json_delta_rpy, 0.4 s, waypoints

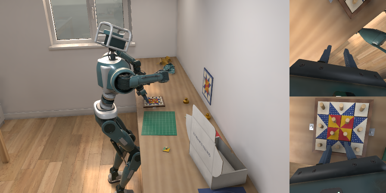R 301 71 35, 40 2 -91, 5 -100 0, 40. L 288 268 87, 0 -1 -100, -94 -35 0, 40. Base. Camera -321 -1814 1026, 28 86 -44, 95 -32 -3

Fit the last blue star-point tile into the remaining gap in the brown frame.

{"right": {"position": {"x": -3.7, "y": -1.3, "z": 46.4}, "rotation": {"roll": 0.0, "pitch": 2.5, "yaw": 0.0}}, "left": {"position": {"x": -0.1, "y": 40.2, "z": -0.4}, "rotation": {"roll": 0.2, "pitch": 0.0, "yaw": 0.0}}, "base": {"forward": 0.2, "left": -0.1, "turn_left": 0.0}}
